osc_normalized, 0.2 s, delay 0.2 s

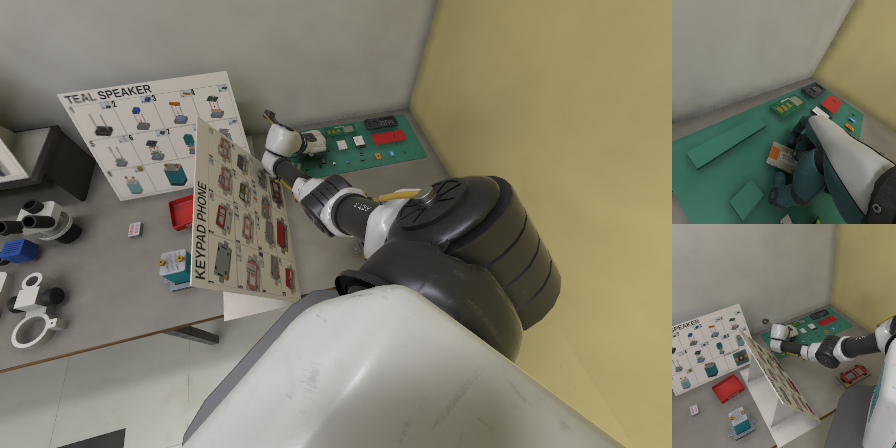R 538 -521 5, 24 -16 -96, -24 -97 11, 29, tips 16 17 107, 16 77 107, 6 43 74, -10 40 66, -22 39 59. Base. Head -50 60. Camera 35 -56 684, 32 -38 -87, -76 -64 0

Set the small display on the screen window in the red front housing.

[0.000, -0.002, 0.013, 0.013, 0.026, 0.279, 0.31, 0.000, 0.000, 0.000, 0.000, 0.000, 0.000, 0.000, 0.000, 0.000, 0.000, 0.000, 0.000, 0.000, 0.000, 0.000, 0.000, 0.000, 0.000, 0.000, 0.000]
